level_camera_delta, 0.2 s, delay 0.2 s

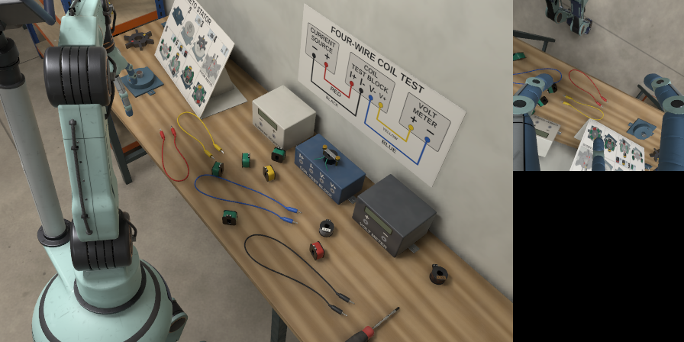R -375 851 965, 1 100 -3, -57 3 82, 134, tips 0 -75 147, 65 38 147, -65 37 147. Base. Camera 1173, 0 77 64, 100 0 0

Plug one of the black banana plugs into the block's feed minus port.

R564500457500528500470t500512499i484491499m516491499 B500500500
